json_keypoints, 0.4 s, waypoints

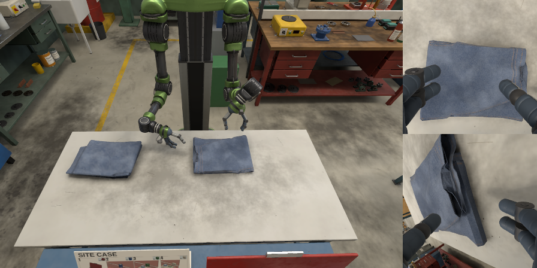R 496 -113 102, 21 67 -71, -22 -67 -71, 69, tips 0 -44 145, 12 42 147, -12 43 146. L 531 208 285, 42 -4 -91, -1 -100 4, 70, tips 0 44 145, 12 -42 147, -12 -43 146. Base. Camera 1277 -5 1114, -65 3 -76, 3 100 1
{"right": {"points": [470.7, -193.7, 186.6, 506.1, -82.7, 133.4, 486.5, -142.7, 70.2], "thumb": [0.0, -43.8, 145.4], "index": [11.5, 42.3, 147.0], "middle": [-11.5, 43.1, 146.3]}, "left": {"points": [480.1, 212.5, 393.2, 530.6, 163.3, 286.3, 531.1, 252.9, 282.8], "thumb": [0.0, 44.1, 145.4], "index": [11.5, -42.5, 146.8], "middle": [-11.5, -42.8, 146.4]}, "base": [0.0, 0.0, 0.000]}

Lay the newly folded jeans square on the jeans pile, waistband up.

{"right": {"points": [476.3, -143.9, 174.1, 511.8, -32.7, 121.1, 492.1, -93.0, 57.6], "thumb": [0.0, -44.0, 145.4], "index": [11.5, 42.9, 147.4], "middle": [-11.5, 43.2, 146.2]}, "left": {"points": [515.5, 349.3, 258.6, 544.0, 262.3, 168.9, 535.8, 344.2, 132.1], "thumb": [0.0, 43.7, 145.0], "index": [11.5, -42.6, 146.8], "middle": [-11.5, -43.2, 146.5]}, "base": [0.0, -0.1, 0.000]}
